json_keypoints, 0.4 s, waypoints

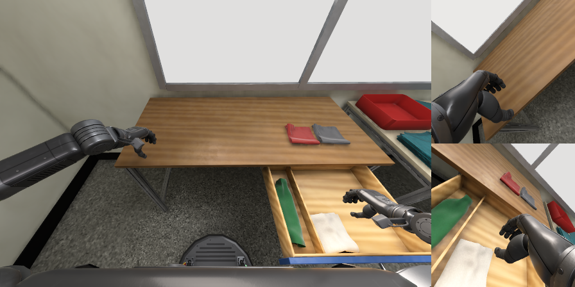R 243 -508 883, 4 -1 -100, 100 -8 4, 31, tips 15 24 124, 21 70 125, 4 70 125, -13 70 122, -28 72 109. L 439 271 994, 8 -2 -100, -97 21 -8, 56, tips 15 -11 125, 21 -82 125, 4 -83 126, -13 -83 121, -27 -85 109. Base. Head 0 49. Camera 70 0 1446, 66 0 -75, 0 -100 0
{"right": {"points": [238.3, -506.8, 1002.8, 217.9, -505.5, 881.9, 268.5, -509.6, 884.0], "thumb": [15.1, 23.8, 124.4], "index": [21.0, 69.5, 125.2], "middle": [3.8, 69.7, 125.0], "ring": [-12.8, 69.5, 122.0], "little": [-27.8, 71.5, 109.4]}, "left": {"points": [428.6, 273.4, 1113.4, 401.6, 279.2, 990.6, 475.6, 263.4, 997.0], "thumb": [15.1, -11.4, 124.5], "index": [21.2, -81.9, 125.5], "middle": [3.9, -82.7, 125.7], "ring": [-13.0, -83.1, 121.5], "little": [-27.3, -85.2, 109.2]}, "base": [0.0, 0.0, 0.000], "head": [-0.001, 0.849]}

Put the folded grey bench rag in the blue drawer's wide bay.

{"right": {"points": [315.6, -501.3, 1051.0, 311.8, -501.0, 928.4, 361.7, -505.0, 937.5], "thumb": [15.0, 23.5, 124.1], "index": [21.0, 69.8, 125.0], "middle": [3.7, 69.8, 125.1], "ring": [-12.1, 68.8, 121.9], "little": [-27.7, 71.3, 109.3]}, "left": {"points": [429.0, 273.2, 1113.1, 401.9, 279.1, 990.3, 476.0, 263.2, 996.8], "thumb": [15.1, -11.2, 124.5], "index": [21.1, -81.8, 125.5], "middle": [3.9, -82.9, 125.7], "ring": [-13.0, -83.3, 121.5], "little": [-27.1, -85.2, 109.2]}, "base": [0.0, -0.1, 0.001]}
